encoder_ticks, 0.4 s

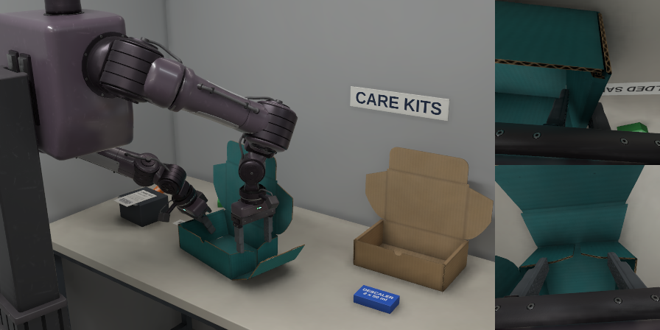R joints 61 22 -95 74 -66 -21 50, 458 -92 83, 1 1 -100, -100 2 0, 82. L joints 10 33 -52 89 -3 -49 60, 478 142 40, 52 -3 -86, 3 100 -1, 24. Torso joints 912. Base. Camera -513 -1256 832, 60 73 -33, 77 -64 -3
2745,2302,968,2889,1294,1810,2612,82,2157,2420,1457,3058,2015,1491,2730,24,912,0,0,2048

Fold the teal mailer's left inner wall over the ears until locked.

2727,2296,955,2867,1316,1808,2598,84,2160,2418,1459,3046,2011,1490,2726,0,910,0,0,2048
